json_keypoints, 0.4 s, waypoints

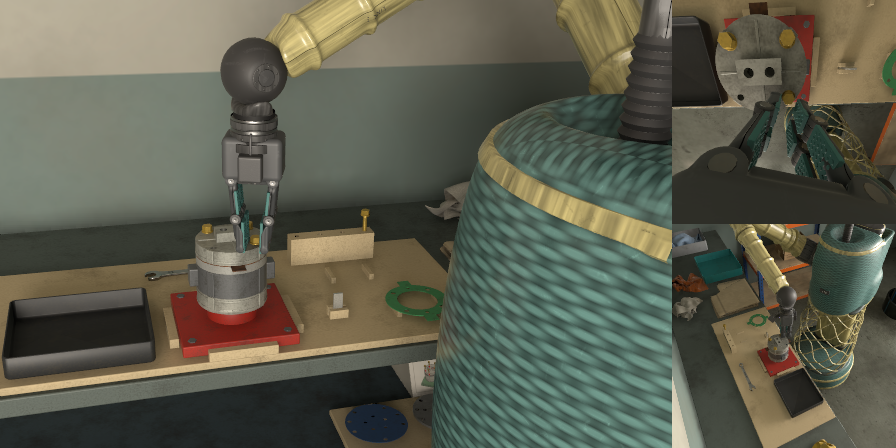R 583 -1 181, 0 1 -100, -72 -70 0, 19. Base. Camera -247 658 642, 66 -65 -38, -69 -72 3
{"arm": {"points": [583.8, -2.4, 301.1, 597.3, 12.2, 181.2, 569.2, -15.1, 181.1]}, "base": [0.0, 0.0, 0.000]}

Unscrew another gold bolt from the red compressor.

{"arm": {"points": [579.0, -8.6, 301.8, 584.8, 4.0, 181.9, 573.4, -20.7, 181.8]}, "base": [0.3, 0.0, 0.000]}
